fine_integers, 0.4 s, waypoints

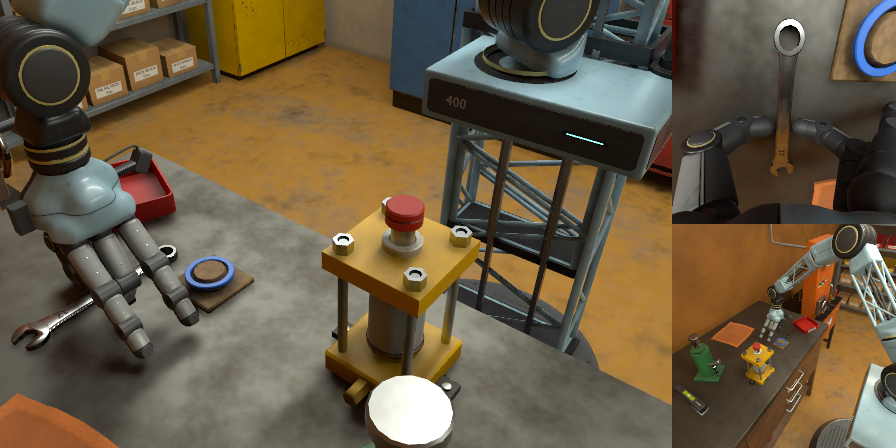R 742 -211 904, 1 5 -100, 5 100 5, 23, tips 0 -25 157, 30 124 157, 0 21 160, -30 124 157. Base. Camera 1010 342 1398, -65 -49 -58, -61 79 0
74198,-21074,90410,723,31332,744,2252,0,-2516,15731,3034,12433,15710,0,2066,15989,-3034,12425,15722,0,0,0

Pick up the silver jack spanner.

74210,-21026,90339,713,31333,781,1085,0,-2024,15728,3034,12430,15733,0,1305,15990,-3034,12456,15694,-22,0,1
